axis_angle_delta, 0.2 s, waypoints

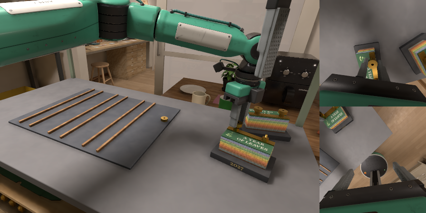R 498 -60 334, 0 0 -100, 0 -100 0, 110. L 731 173 110, -1 0 -100, 100 3 -1, 25. Base. Camera 269 -131 387, 48 76 -43, 86 -51 4

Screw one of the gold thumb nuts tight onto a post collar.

right position: 0.0 0.0 0.0; rotation: -0.53 -0.85 -0.07 0.1
left position: 0.0 0.0 0.0; rotation: -0.02 -0.01 -1.00 28.0; gripper: 1.5
base: 0.0 0.0 0.0
